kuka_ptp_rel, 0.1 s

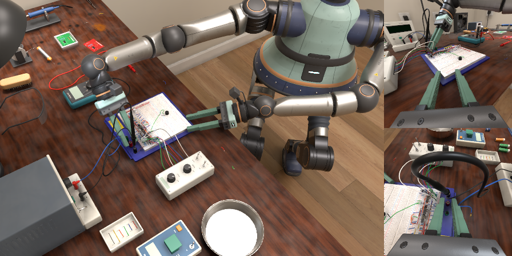R joints 74 61 -43 35 -81 92 -74, 530 -539 36, 45 49 -75, 73 -69 -1, 18. L joints 75 -20 -95 61 -129 11 28, 418 -379 20, 22 -93 -28, -97 -23 0, 36. Torso joints 111. Camera 1093 -276 817, -63 -9 -77, -17 98 2

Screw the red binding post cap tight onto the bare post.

R: PTP_REL {A1 0.01, A2 -0.03, A3 0.07, A4 -0.07, A5 -0.08, A6 0.03, A7 -0.04}
